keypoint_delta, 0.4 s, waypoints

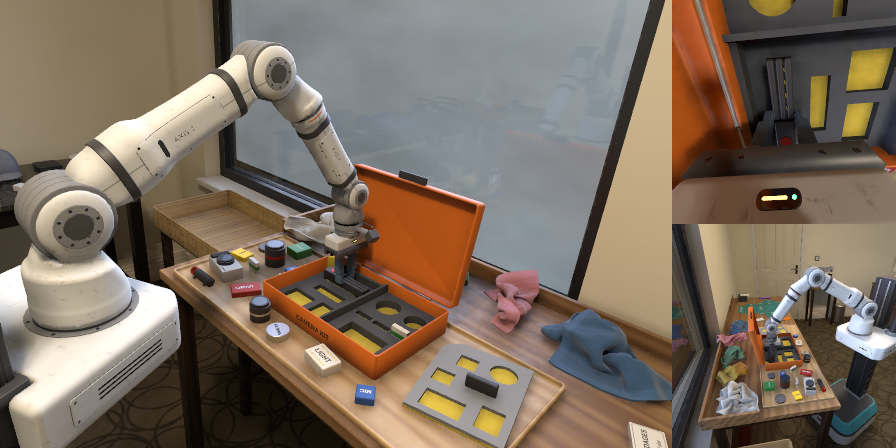R 52 591 1053, 0 100 0, -72 0 -69, 29. Camera 645, 2 39 92, 100 -5 0

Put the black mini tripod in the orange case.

R500508500479501480521501521
